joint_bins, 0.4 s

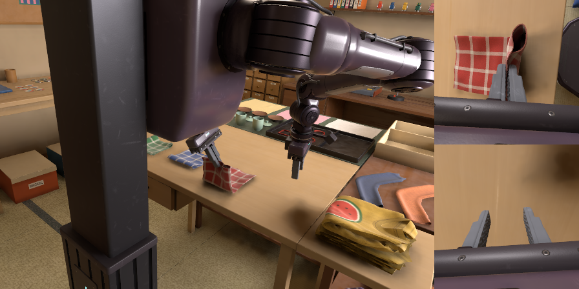R joints 82 32 -107 93 -64 -16 49, 502 -124 871, 17 1 -99, -97 -19 -17, 45. L joints 33 61 -72 127 -40 -35 30, 354 92 875, 29 -40 -87, -95 -1 -31, 3. Torso joints 798. Base. Camera -387 -456 1332, 74 55 -39, 62 -78 6

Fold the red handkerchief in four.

128 128 128 129 128 128 128 105 165 98 136 88 52 177 180 0 127 128 128 128
